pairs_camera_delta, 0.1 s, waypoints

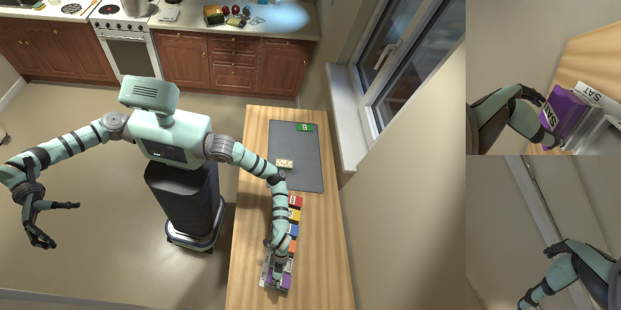R -404 163 583, 95 30 12, -15 73 -67, 81, tips 13 -10 103, 18 89 104, 3 90 105. L 205 540 1076, 28 65 71, 30 -76 57, 65, tips 13 0 105, 18 -78 106, 3 -78 106. Base. Camera 1279, 2 -55 -83

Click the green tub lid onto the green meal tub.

R: position x=+0 y=+0 z=+0 rotation rx=-0.1 ry=+0.1 rz=+0.2 | L: position x=+18 y=-23 z=-6 rotation rx=+0.8 ry=+2.5 rz=+4.5 grip=+1 thumb thumb_x=+0 thumb_y=+1 thumb_z=+0 index index_x=+0 index_y=-1 index_z=+0 middle middle_x=+0 middle_y=-1 middle_z=+0 | base forward=+0 left=+0 turn_left=+0.0
